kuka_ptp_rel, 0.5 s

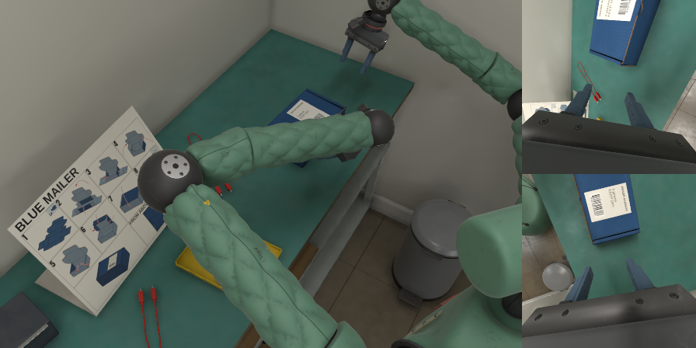R joints 78 58 -55 92 96 -102 -69, 815 -425 198, 7 28 -96, 96 23 14, 60. L joints 109 12 -99 117 65 -100 29, 659 -136 165, 68 19 -71, -69 -19 -70, 60. Torso joints 457. Base. Camera 36 543 1127, 50 -40 -77, -62 -79 1

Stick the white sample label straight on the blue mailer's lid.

R: PTP_REL {A1 0.09, A2 -0.11, A3 0.05, A4 0.19, A5 0.05, A6 -0.09, A7 0.33}
L: PTP_REL {A1 0.02, A2 0.05, A3 0.03, A4 0.06, A5 0.03, A6 -0.03, A7 0.00}
